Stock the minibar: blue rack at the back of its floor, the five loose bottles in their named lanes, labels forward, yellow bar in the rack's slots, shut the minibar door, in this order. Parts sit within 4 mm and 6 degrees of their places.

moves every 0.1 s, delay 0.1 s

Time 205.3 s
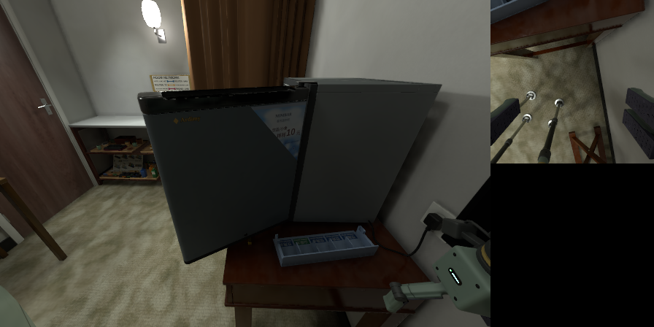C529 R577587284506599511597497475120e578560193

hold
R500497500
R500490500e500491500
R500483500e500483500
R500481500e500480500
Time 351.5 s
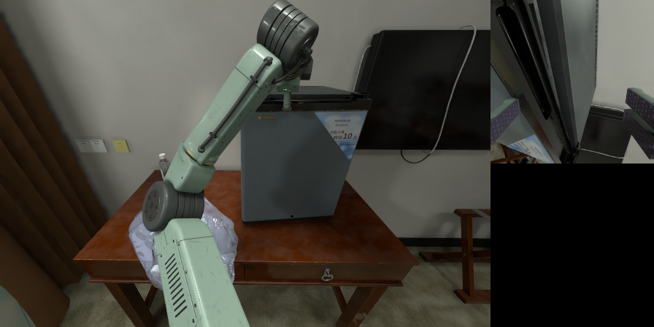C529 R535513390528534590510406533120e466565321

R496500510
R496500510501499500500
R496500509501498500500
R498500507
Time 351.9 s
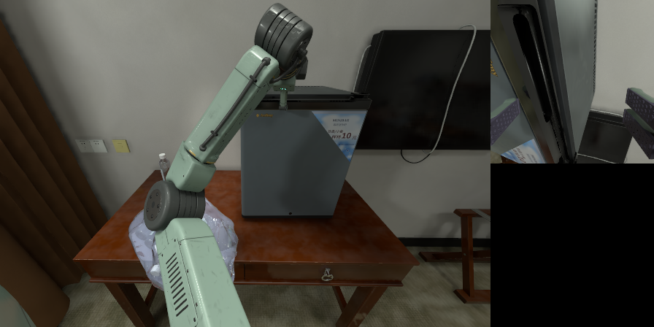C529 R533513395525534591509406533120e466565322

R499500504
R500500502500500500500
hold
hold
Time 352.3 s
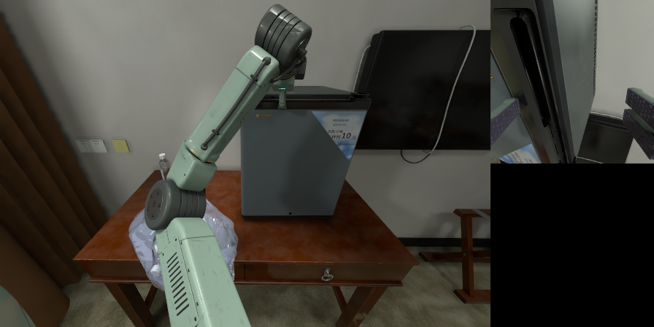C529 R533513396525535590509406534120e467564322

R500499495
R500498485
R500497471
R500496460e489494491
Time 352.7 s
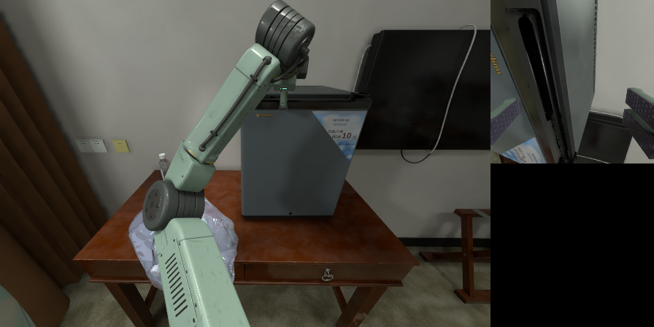C529 R533512389525534591509406533120e465564321

R500496454
R500496455
R500497467
R500498479e493490491
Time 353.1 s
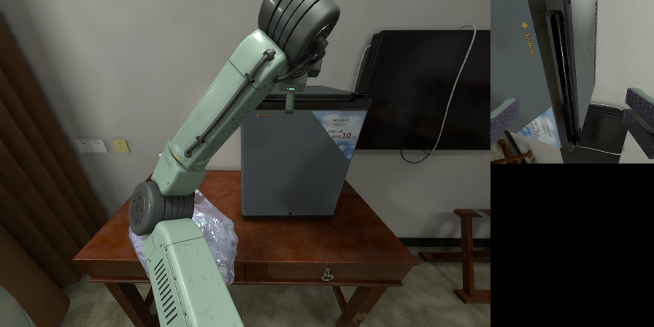C529 R533511372525533591509406532120e462562318

R500500491e493492492
R500500497
hold
hold
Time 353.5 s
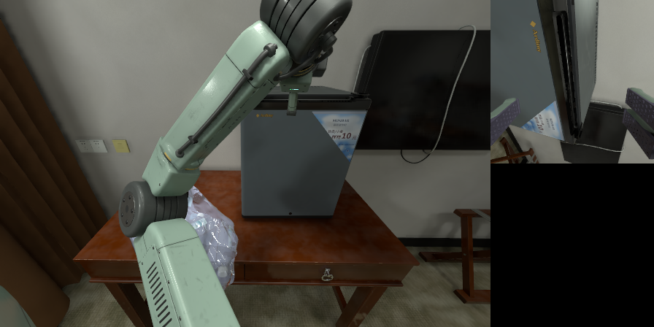C529 R533511369525534591509406533120e460559315

hold
hold
hold
hold
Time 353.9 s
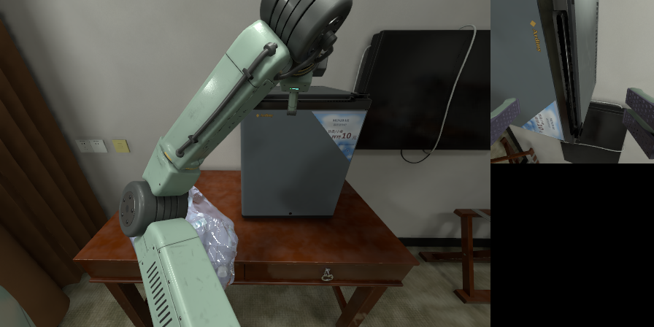C529 R533511369525534591509406533120e460559315

hold
hold
hold
hold
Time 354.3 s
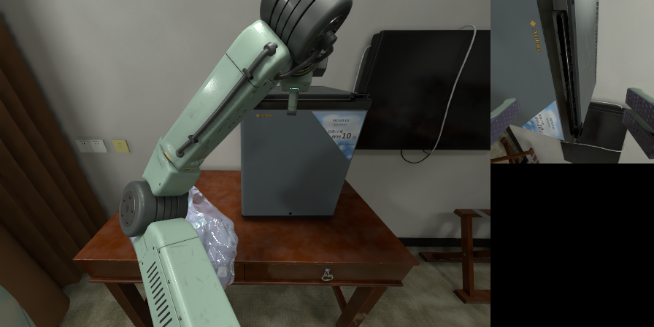C529 R533511369525534591509406533120e460559315

done
